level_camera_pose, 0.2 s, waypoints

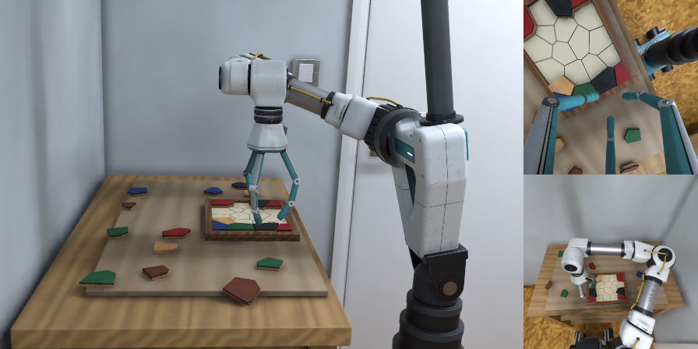R 25 400 1197, 2 100 0, 60 -1 -80, 52, tips 0 -33 200, 28 16 200, -28 16 199. Base. Camera 476, 1 25 97, 100 -4 0
R506600549502600500560499420052t500500500i500500500m500500500 B500500500

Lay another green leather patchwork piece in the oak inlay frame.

R507600545500600500557500418053
